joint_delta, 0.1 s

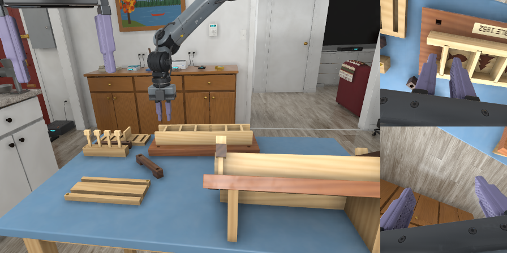R joints 124 -7 -122 116 -44 16 -149, 317 47 1227, 0 0 -100, 0 100 0, 94. L joints -25 72 -102 117 46 -36 29, -142 343 962, 0 0 -100, 55 83 0, 24. Torso joints 765. Base. Camera 680 42 1263, -83 41 -37, 46 89 -5

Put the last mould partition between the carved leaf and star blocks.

L456395477440597485430500 B500500500
